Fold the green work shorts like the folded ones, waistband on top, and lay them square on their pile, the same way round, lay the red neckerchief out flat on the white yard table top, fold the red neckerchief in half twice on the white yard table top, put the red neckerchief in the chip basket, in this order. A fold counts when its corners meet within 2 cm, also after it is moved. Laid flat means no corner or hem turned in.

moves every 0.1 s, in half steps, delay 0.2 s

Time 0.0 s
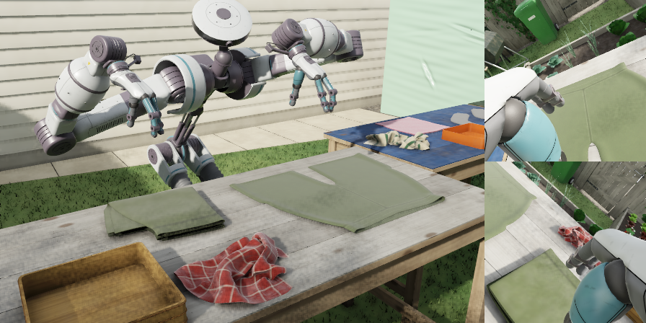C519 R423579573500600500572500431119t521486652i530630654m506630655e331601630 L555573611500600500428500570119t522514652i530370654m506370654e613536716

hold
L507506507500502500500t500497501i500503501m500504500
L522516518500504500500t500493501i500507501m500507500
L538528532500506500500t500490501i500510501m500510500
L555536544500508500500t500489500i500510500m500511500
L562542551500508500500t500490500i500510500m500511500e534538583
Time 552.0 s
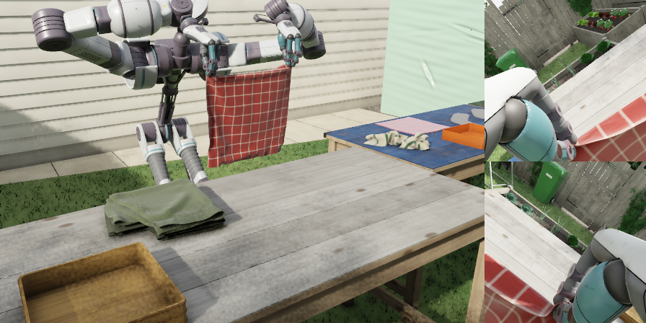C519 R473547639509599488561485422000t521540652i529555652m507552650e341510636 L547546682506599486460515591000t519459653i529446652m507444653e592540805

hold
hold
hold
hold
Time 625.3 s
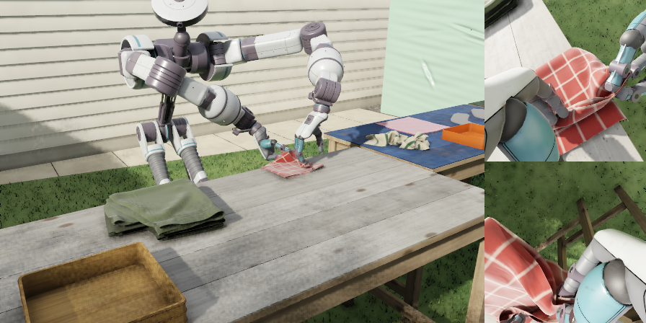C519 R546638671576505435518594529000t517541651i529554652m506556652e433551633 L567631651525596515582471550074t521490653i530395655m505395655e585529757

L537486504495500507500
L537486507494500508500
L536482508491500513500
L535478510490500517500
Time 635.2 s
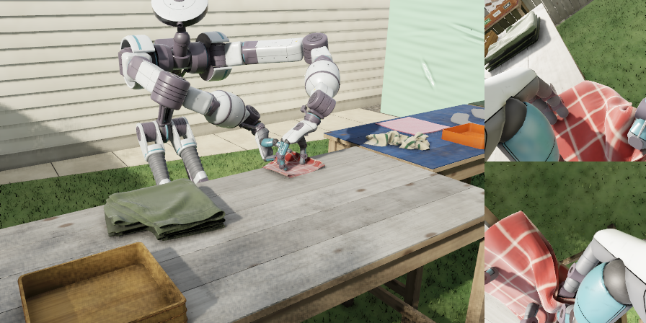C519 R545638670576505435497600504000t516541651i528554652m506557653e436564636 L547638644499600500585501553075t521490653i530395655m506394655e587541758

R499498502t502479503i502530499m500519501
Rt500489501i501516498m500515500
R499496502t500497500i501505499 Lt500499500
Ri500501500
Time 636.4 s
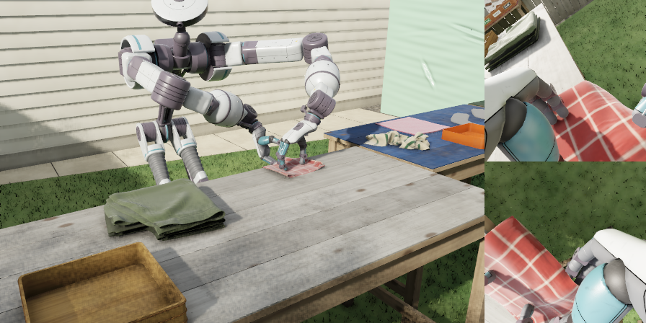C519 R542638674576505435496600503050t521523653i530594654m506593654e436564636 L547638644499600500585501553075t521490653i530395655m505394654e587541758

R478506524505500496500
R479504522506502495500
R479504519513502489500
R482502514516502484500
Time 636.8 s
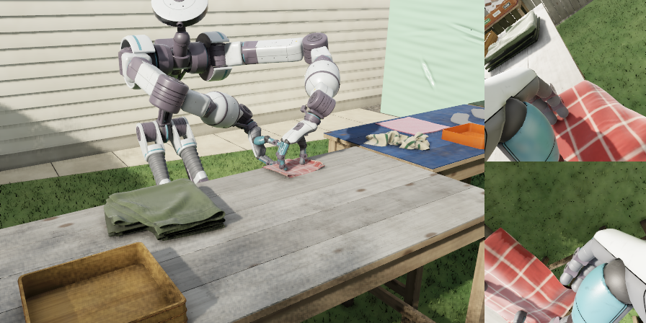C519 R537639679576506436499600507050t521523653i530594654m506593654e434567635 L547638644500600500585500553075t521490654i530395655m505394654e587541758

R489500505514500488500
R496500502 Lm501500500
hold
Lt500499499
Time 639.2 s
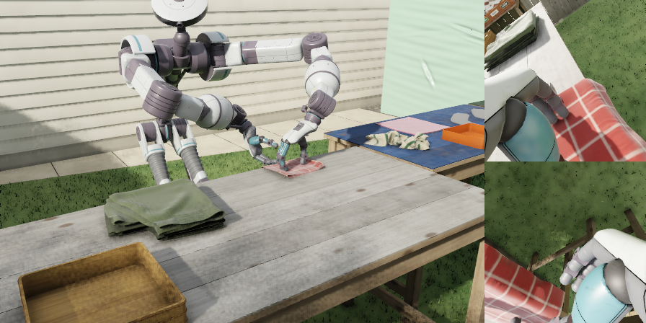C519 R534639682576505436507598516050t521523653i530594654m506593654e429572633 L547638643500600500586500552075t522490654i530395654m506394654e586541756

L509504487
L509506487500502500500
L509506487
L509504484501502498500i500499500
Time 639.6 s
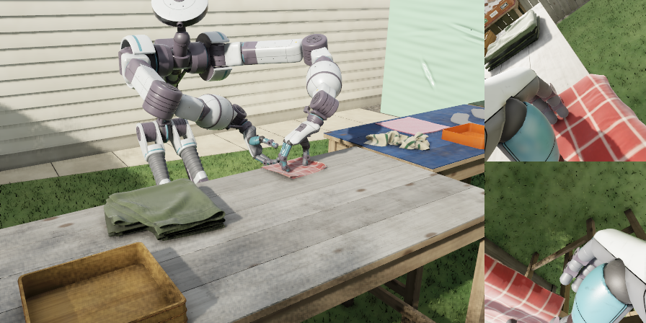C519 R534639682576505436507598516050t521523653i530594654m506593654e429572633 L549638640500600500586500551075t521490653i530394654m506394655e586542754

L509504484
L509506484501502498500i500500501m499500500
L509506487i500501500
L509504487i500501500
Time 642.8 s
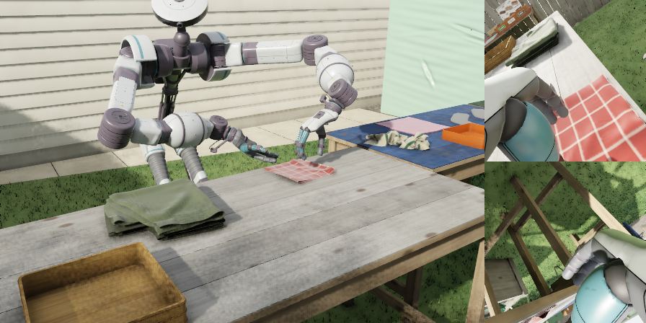C519 R527639677576506436550558565075t521510653i530605654m506606655e386596631 L564625639494600496583507555075t521490653i530395655m506394655e587542758

R487500491529502474500e429560535 L547488558492486511500
R489500492529502474500 L548488556492486511500
R490500493527500475500 L548490556493488510500
R489502492527500475500 L540492548493486510500e506502568
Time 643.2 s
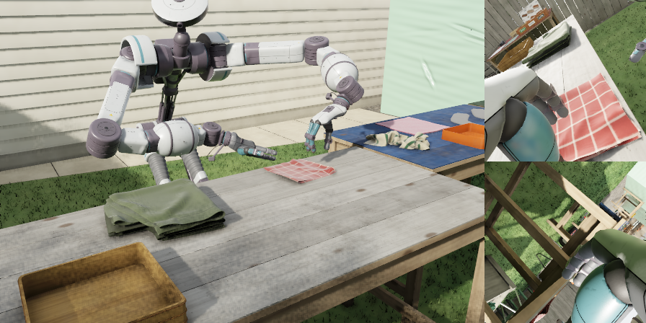C519 R524639675577506436559534573075t521510653i530605654m506606655e372606636 L573623650488599489577516562075t521490653i530395655m506394655e591544775

R489502492525502476500 L529494538494486508500e504504557
R492502494516502484500 L514496522
R497502498506500492500
L501500498500500500500
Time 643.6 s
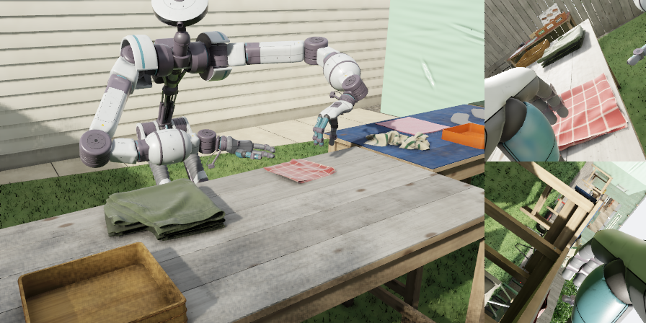C519 R522639674577506436563511577075t521510653i530605654m506606655e360619646 L581621659483597483569524568075t521490653i530395655m506394655e593546789

hold
hold
Re497510508
Re493526524
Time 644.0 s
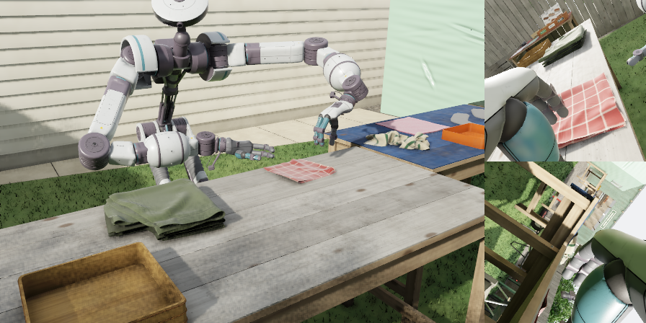C519 R522639673577505437563509577075t521510653i530605654m506606655e357623649 L581621659483597483569524568075t521490653i530395655m506394655e593546790

Re488540538
Re486546544
Re488546545
Re490544545
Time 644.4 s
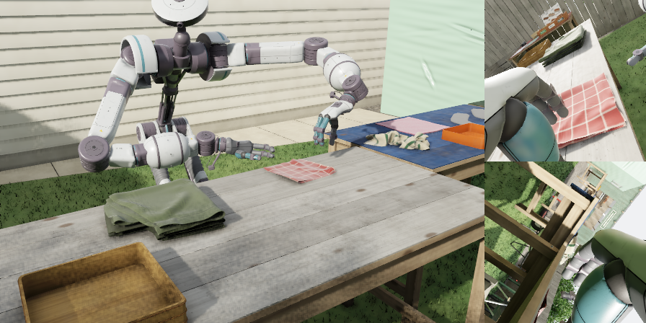C519 R522639673577505437563509577075t521510653i530605654m506606655e356627653 L581621659483597483569524568075t521490653i530395655m506394655e593546790

Re493540544
R500500500e493538544
Re495538545
Re496536547
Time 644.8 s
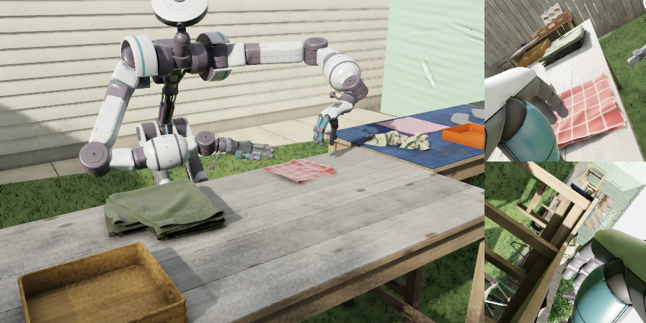C519 R522640673577505437563509577075t521510653i530605654m506606655e354635661 L581621659483597483569524568075t521490653i530395655m506394655e593546790

Re498536545
R500500500e498534545
Re499534546
Re501532547
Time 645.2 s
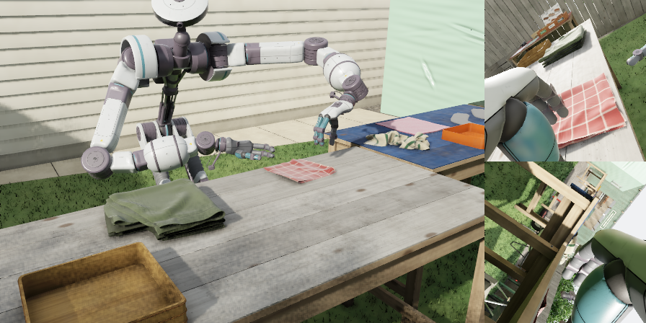C519 R522640673577505437562509578075t521510653i530605654m506606655e353642669 L581621659483597483569524568075t521490653i530395655m506394655e593546790

R500500500e502532548
Re504534550
Re505532552
R498500499502502497500 L498496503496496502500
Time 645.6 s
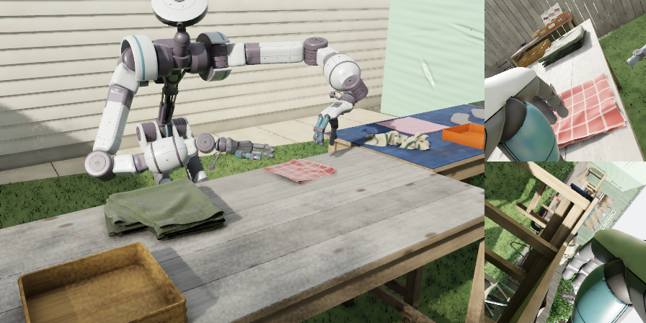C519 R522639673578505437562509578075t521510653i530605654m506606655e353648678 L581621659483597483569524568075t521490653i530395655m506394655e593546790

R500498497507502493500 L495492507492492504500
R497500498515502489500 L490490515486484510500
R495500497520502485500 L484488518479480512500
R493500495523502482500 L484488523476476513500
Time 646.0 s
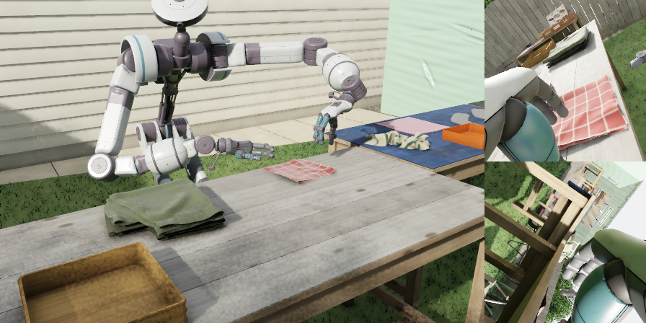C519 R522639673577505437563505577075t521510653i530605654m506606655e353653686 L580620660482596479566527570075t521490653i530395655m506394655e593547793

R493498495524502480500 L483488524475474514500
R493500495524502480500 L481492523477474515500
R495502494523502482500 L481496523477474515500
R495502494523502482500 L479498522475476514500
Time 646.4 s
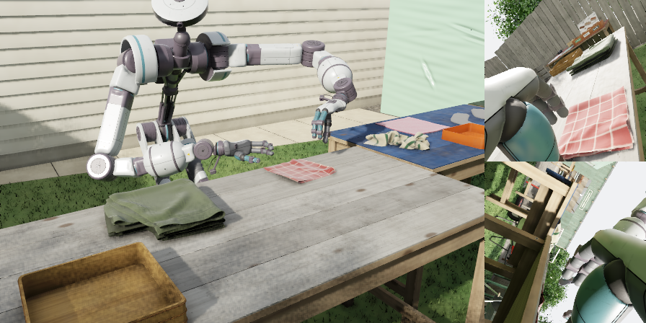C519 R520639672577506437563484576075t521510653i530605654m506606655e351654690 L577617663478590461551544574075t521490653i530395655m506394655e592551808

R493502493523504482500 L478500524475476514500
R493502495523504482500 L479500522476476513500
R495502497519502484500 L482500519479478512500
R495500494516502484500 L483502517480480511500e487522540
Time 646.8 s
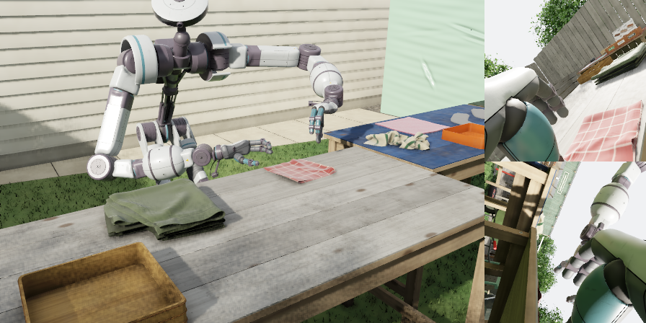C519 R519640671577507436561464570075t521510653i530605654m506606655e349656696 L572616667478580444533560573074t521490653i530395655m506394655e590557822

R495502494515502486500 L482504514483484507500
R496502495516502487500 L482504514483486503500
R497500498515502489500 L481504516483488503500
R497502498515502489500 L478508517483486503500
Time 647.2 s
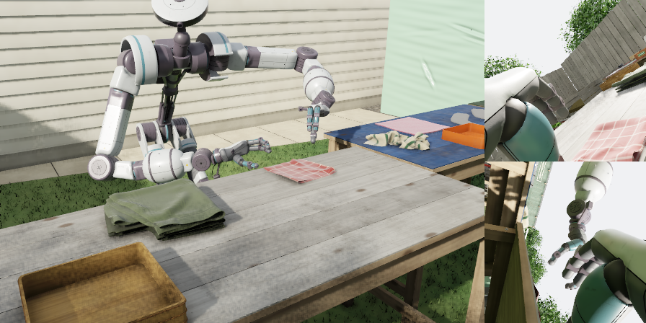C519 R518640670577507436558450564075t521510653i530605654m506606655e348658700 L569616670482571432519571568074t521490653i530395655m506394655e587561831

R495502497516502487500 L476510517482486502500
R496502492516504487500 L471514516481484499500
R494502491518504486500 L467516518478482499500
R493502493522504483500e504508525 L459524523476480500500e495518504
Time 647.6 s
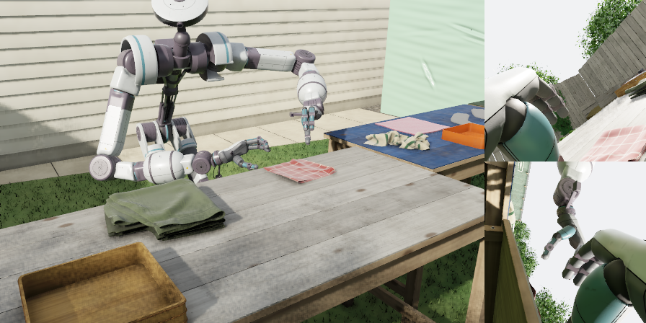C519 R517640669577508436554438557075t521510653i530605654m506606655e349660704 L565617673487562423512578561074t521490653i530395655m506394655e584565836

R491502491527504480500 L458530524473478500500
R493504490527504480500 L457534523472476502500
R494506488527504480500 L457536519472474502500
R494504491527504480500 L462536515470474501500
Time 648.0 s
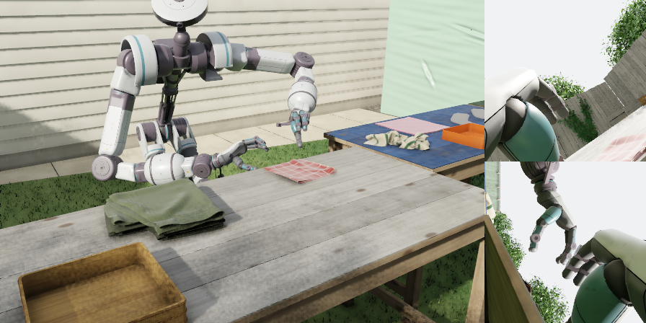C519 R516641667576509436546424545075t521510653i530605654m506606655e349661709 L557621677499548412504588548074t521490653i530395655m506394655e583569838

R494502491528506478500 L470536508473478500500
R495504489528506478500 L476542503477482498500
R496504488529506479500 L482546497480486498500
R497504483529506479500 L485556494484488498500
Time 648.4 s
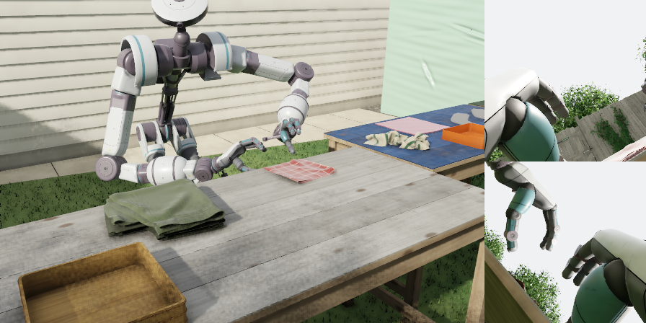C519 R514642665576510435536411527075t521510653i530605654m506606655e352664715 L551627680514531406496595530074t521490653i530395655m506394655e582582834

R500506483529506479500e522512531 L487558494487492498500
R503506482529504479500e526510526 L487556494488492496500
R506504477527504480500 L493546490488492496500
R509504470522504483500 L496534482491494499500
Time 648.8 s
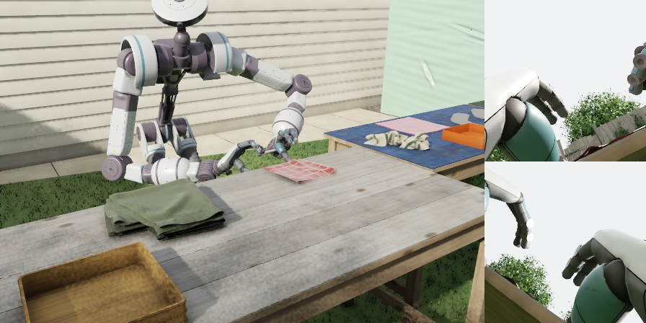C519 R514643662575513435522403507075t521510653i530605654m506606655e356666723 L548638679521520404496598519074t521490653i530395655m506394655e578597828

R516504460515504489500 L505522472496496499500e493530468
R525500451507502493500 L517510458498498499500
R530502448504502498500 L528506451
R531502449503502500500 L533504447
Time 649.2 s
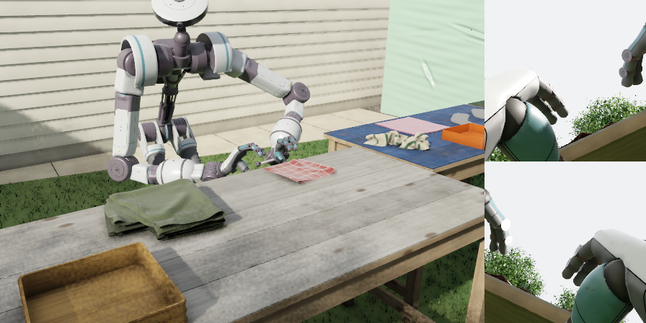C519 R516644655575514436512401493075t521510653i530605654m506606655e362668725 L548644675525514404496599513074t521490653i530395655m506395655e575607822

R530502450503500500500 L531506449
R530502448501500498500 L529506452
R528508451 L526508457
R521518463 L519516469e498510472
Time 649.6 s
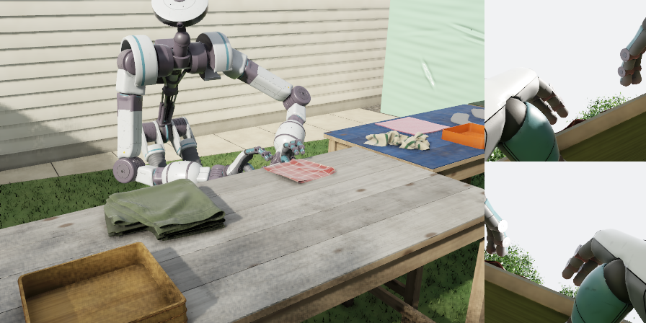C519 R523644645575514436511401491075t521510653i530605654m506606655e370668720 L555645664525514404497599513074t521490653i530395655m506395655e575610816

R512526479 L512524484
R504526491 L505524493
R501520498 L500520500
hold
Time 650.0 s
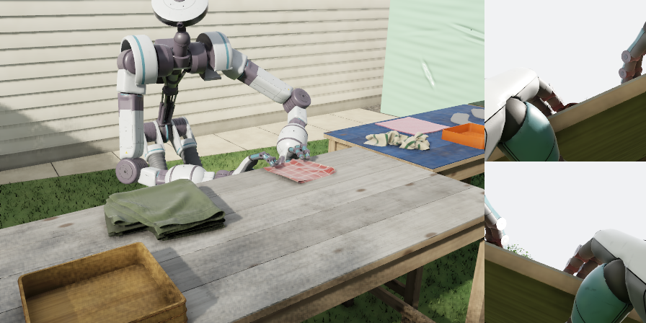C519 R526648638575513435510401491075t521510653i530605654m506606655e375667713 L558648658525514404497599513074t521490653i530395655m506395655e574613810

hold
hold
R500504500e496498492 L500502500
R500510500 L501504498
R498512499 L501508498
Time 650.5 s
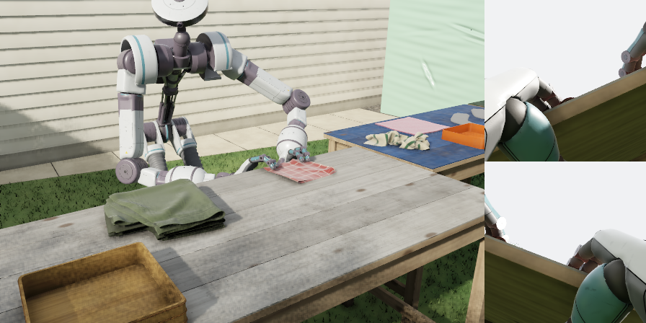C519 R526650638575514435510401491075t521510653i530605654m506606655e375666712 L558650658525514404496599514074t521490653i530395655m506395655e573614810

R500512500 L498506499
hold
hold
hold
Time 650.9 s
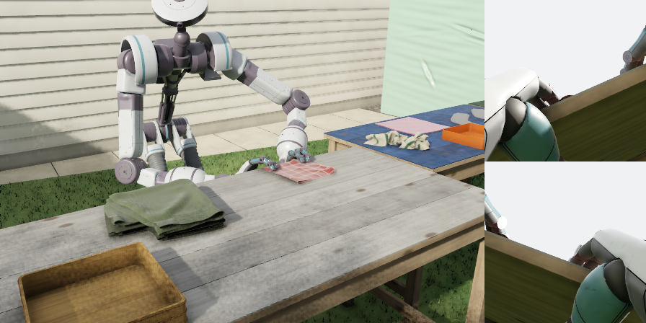C519 R526651638575513435510401491075t521510653i530605654m506606655e375666711 L558651658525514404496599514075t521490653i530395655m506394655e573615809

hold
R500502500 L500502500
R500506500 L500506500
R500508500 L500508500m501500500
hold
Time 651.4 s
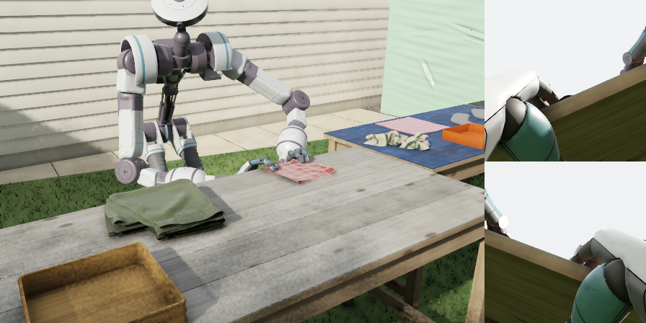C519 R526652638575514435510401491075t521510653i530605654m506606655e375666711 L558652658525514404496599514075t521490653i530395655m506394655e573615809

R500506500
R500504500
hold
R500502500 Lm500503500
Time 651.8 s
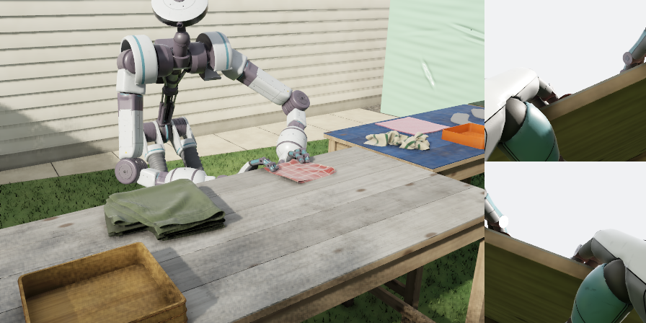C519 R526653638575513435510401491077t521510653i530607654m506607655e375666711 L558652658525514404496599513076t521490653i530393655m506392655e573615809

Ri500497500m500497499 Li500502500
hold
Ri500496501 Lm500504499
Rm501497500
R498502503 L499502502i500503500
R497504505 L498502506m499504500
R496504509m500497500 L496502509
R495502511i500496500 L495502511
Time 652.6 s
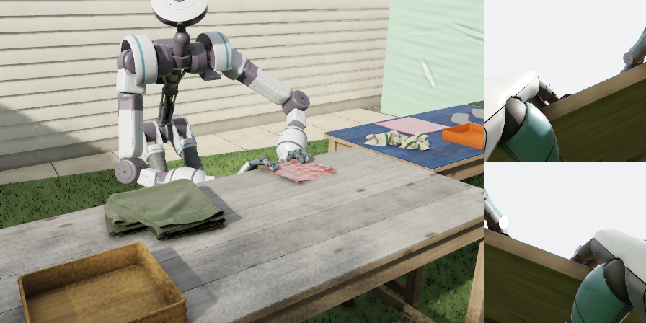C519 R526652638575513435510401491076t521510653i530606655m506606654e375666711 L558652659525514404496599513076t521490653i530394655m506393654e573615809

R492502514 L493502510
R494502513i500496499m500496500 L493502510
R494502513 L495502511m501504499
R494502513i500496499 L494502513
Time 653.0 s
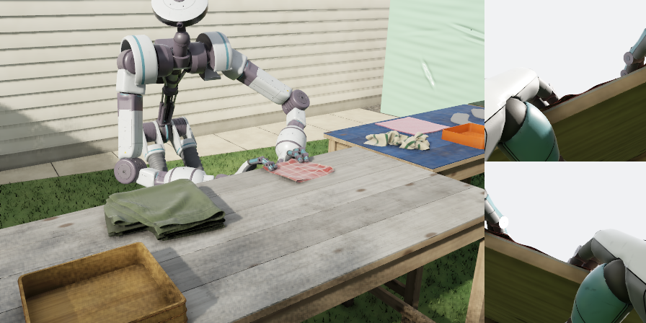C519 R525652641575513435510401491076t521510653i530606655m506606654e373666713 L557652660525514404496599514075t521490653i530394655m505394655e573615811

R492502514 L494502513
R491502513i500497500 L494502513
R492502511m499498500 L495502511
R492502511 L495502511i500501500
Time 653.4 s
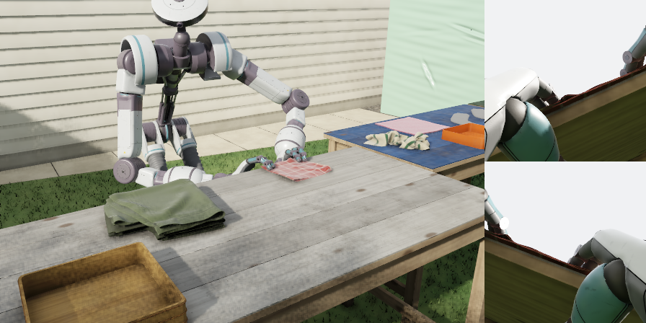C519 R523652643575514435510401491075t521510653i530605654m506605655e372667715 L555652663525514404496599514074t521490653i530395655m506395654e573614812

R494500513 L495502511m500503500
R494502513 L495502511
R494502513i500498500 L494500513
R494502513 L494500513
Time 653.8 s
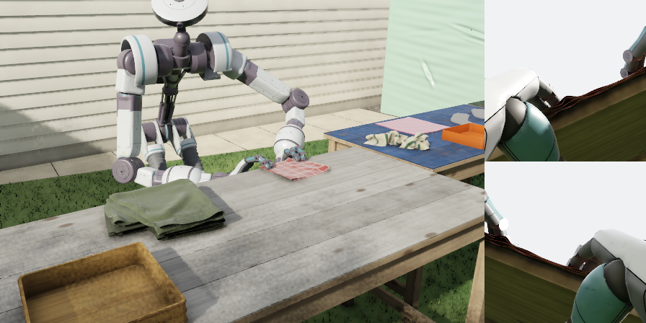C519 R522652645575514435510401491074t521510653i530604654m505605655e370667717 L554652665525514404496599514074t521490653i530395655m506395654e573614814

R495500511m501499499 L495502511
R494500508i500499501 L495502507i500499500m500502500
Rm501500499
hold
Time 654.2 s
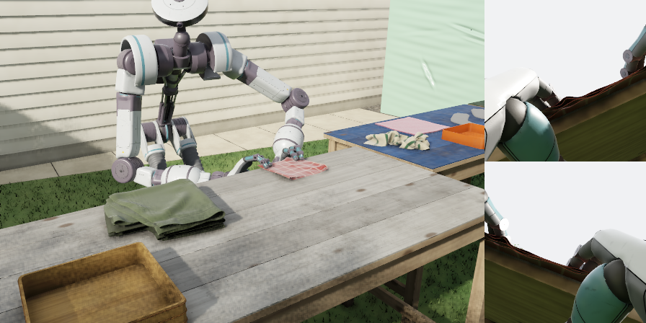C519 R521652648575514435510401491074t521510653i530604654m506604654e369667719 L553651667525514404496599514074t521490653i530395655m506395654e573613816

Ri500499500 Lm500502500
Rm500501500
Ri500500499m500501501
R499502502 L499502502
R498504503 L499504502m501502500
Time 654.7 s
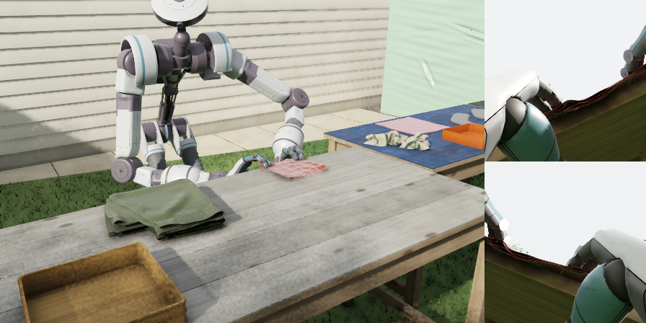C519 R520652648575514435510401491075t521510653i530605655m506605654e368667719 L553651667525514404496599514075t521490653i530394655m506395655e573613816

R498504506 L497504505
R497502508 L495504507
R498496506 L497498508m500502499
R498486503 L499488504
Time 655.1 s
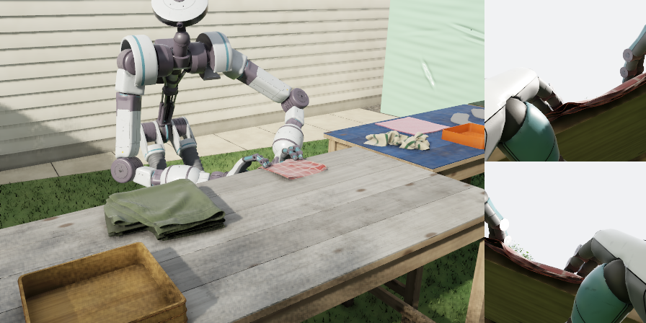C519 R520652649575514435510401491076t521510653i530606654m506606655e368667719 L552652668525514404497599514075t521490653i530394655m506394655e573614816

R500480500i500499501 L499480502498500499500
R498478499498500499500 L499480502496500499500
R498480499496500495500i500501500 L499482502494500498500m500499501
R498482499495500494500 L499484502494500498500
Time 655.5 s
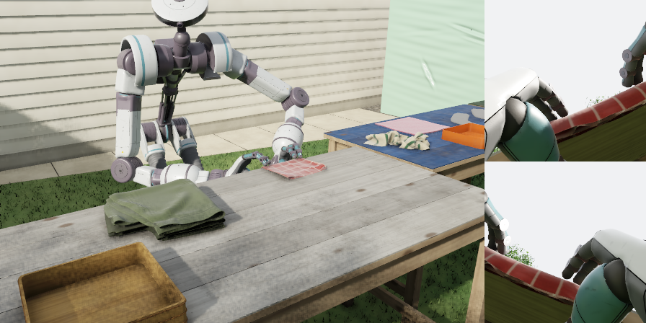C519 R520650649575514436510401491075t521510653i530605655m506606655e367668721 L552649669525513404497599513074t521490653i530394655m506395654e573613817

R501482498496500495500 L496482502494500498500
R500484497496500495500 L498484503493500500500
R499482502 L497482505494500498500
R497482505497500498500 L495482507
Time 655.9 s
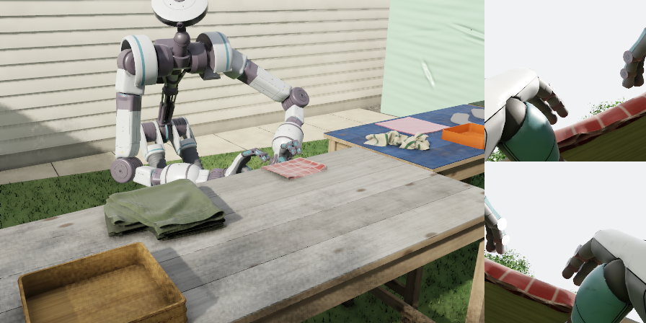C519 R520646649576509435507400494076t521510653i530606654m506606655e368667719 L551646669525509404498600509075t521490653i530394655m506394655e573612817

R497480508 L494482508
R494482508 L493484510
R494484508 L494484508
R494484508 L496484509
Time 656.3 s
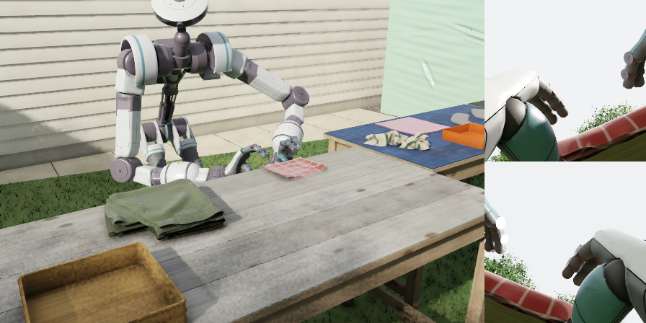C519 R519642650576507435505400496076t521510653i530606654m506606655e368667719 L551642671525507404498600507075t521490653i530394655m506394655e573611818

R497482508 L498484506e508486503
R499482504 L498484503
R500486500 L500486500
hold
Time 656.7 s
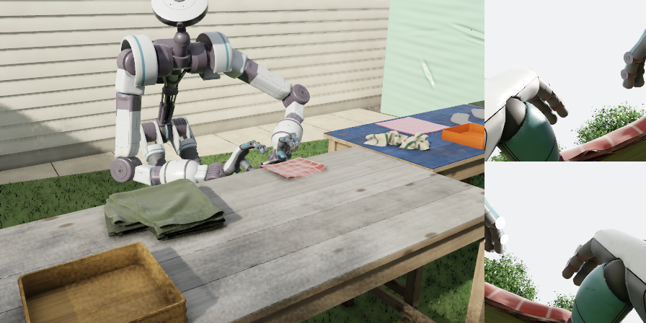C519 R518639652576507435506400496076t521510653i530606654m506606655e367668721 L550639672525507404498600507075t521490653i530394655m506394655e574609820

hold
hold
Rt500502500i500498500m500498500 Lt500499500i500502500m500502500
R500502500t500506500i500494500m500495500 L499502502t500496500i500505500m500506500
R499502502t500509500i500491500m500491500 Lt500492500i500508500m500509500
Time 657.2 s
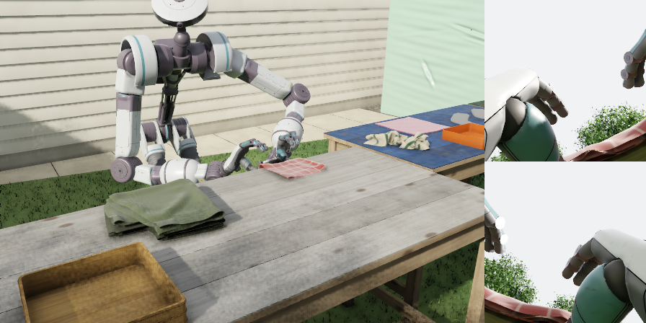C519 R518637652576507435505400496076t521510653i530606654m506606655e367668722 L550637672525507404498600507075t521490653i530394655m506394655e575608820

R499502502t500511500i500489500m500489500 L498504503499500502500t500490500i500510500m499510500
R499502502500498500500t500511500i500489500m500489500 Lt500489500i500511500m499511500
R500504500t500510500i500489500m500489499 L499504502t500490500i500511500m500511500
Rt500509500i500489500m500489500 Lt500491500i500511500m500506500
